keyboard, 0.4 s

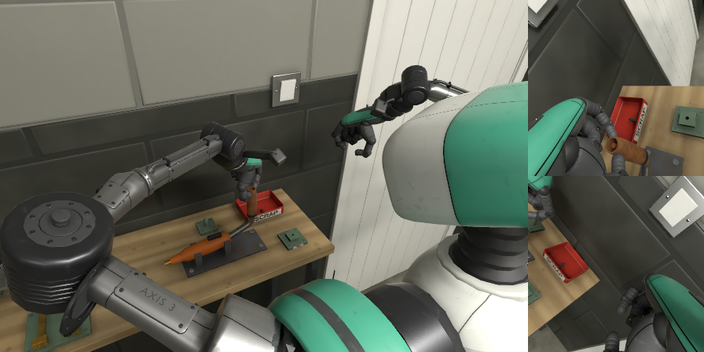R 221 413 716, 0 100 0, -71 0 70, 13, tips 17 27 106, 17 66 107, 6 43 74, -10 41 66, -21 39 60. L -27 481 632, -1 100 0, -31 0 -95, 9, tips 16 -30 108, 19 -64 110, 6 -45 63, -10 -43 56, -22 -42 51. Base. Camera 639, 1 56 83, 100 -1 0

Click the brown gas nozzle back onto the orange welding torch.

L> r14 z9 thumb 0 7 0 index -1 -7 -1 middle 0 0 3 ring 0 1 1
